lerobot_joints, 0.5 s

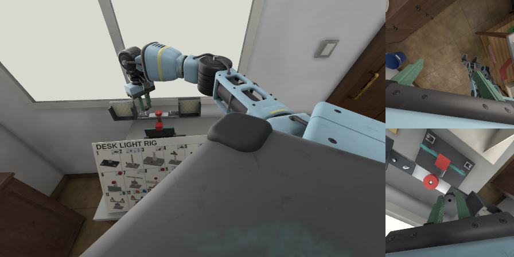R joints 103 34 -92 58 -88 92 -158, 596 -323 1076, 0 -1 -100, -3 100 -1, 24. L joints 6 116 12 105 117 -91 18, 347 478 1215, 0 0 -100, 0 -100 0, 110. Torso joints 511. Base. Head -49 43. Camera 76 -62 1441, 48 -55 -68, -75 -66 0
{"right_j1.pos": 103.3, "right_j2.pos": 34.4, "right_j3.pos": -92.2, "right_j4.pos": 57.6, "right_j5.pos": -87.7, "right_j6.pos": 92.0, "right_j7.pos": -158.5, "right_grip.pos": 22, "left_j1.pos": 6.5, "left_j2.pos": 115.9, "left_j3.pos": 11.8, "left_j4.pos": 104.6, "left_j5.pos": 117.1, "left_j6.pos": -91.3, "left_j7.pos": 18.3, "left_grip.pos": 100, "t1.pos": 510.7, "forward.pos": 0.0, "left.pos": 0.0, "turn_left.pos": 0.0, "pan.pos": -48.7, "tilt.pos": 43.1}

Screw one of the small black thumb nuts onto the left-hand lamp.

{"right_j1.pos": 101.7, "right_j2.pos": 32.7, "right_j3.pos": -92.3, "right_j4.pos": 55.5, "right_j5.pos": -88.1, "right_j6.pos": 90.5, "right_j7.pos": -158.8, "right_grip.pos": 0, "left_j1.pos": 6.5, "left_j2.pos": 115.9, "left_j3.pos": 11.8, "left_j4.pos": 104.6, "left_j5.pos": 117.1, "left_j6.pos": -91.3, "left_j7.pos": 18.3, "left_grip.pos": 100, "t1.pos": 510.7, "forward.pos": 0.0, "left.pos": 0.1, "turn_left.pos": 0.0, "pan.pos": -48.7, "tilt.pos": 43.0}
